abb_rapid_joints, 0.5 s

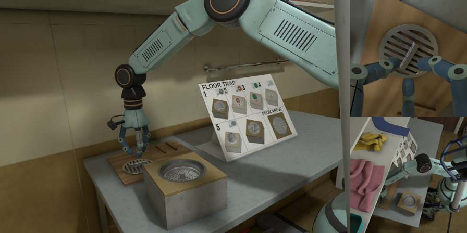R joints -33 40 76 -6 54 42, 492 331 70, 2 2 -100, 99 -10 2, 29, tips 0 -22 147, 19 11 146, -20 11 146. Torso joints 240. Base. Camera -210 540 369, 86 -44 -25, -47 -88 -6
MoveAbsJ [-33.0,40.3,75.8,-6.0,54.3,41.8], vmax, fine, tool0;
g_MoveTo 28.6;
Set_thumb [0.0,-22.2,146.8];
Set_index [19.0,11.2,146.4];
Set_middle [-19.7,11.1,146.3];
Set_torso [240.0];
Set_base [0.0,0.0,0.0];

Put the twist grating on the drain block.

MoveAbsJ [-32.8,43.4,71.4,-6.2,57.5,39.4], vmax, fine, tool0;
Set_thumb [0.0,-22.1,146.8];
Set_index [18.6,11.2,146.3];
Set_middle [-19.3,10.6,146.3];
Set_base [-0.1,0.1,0.0];
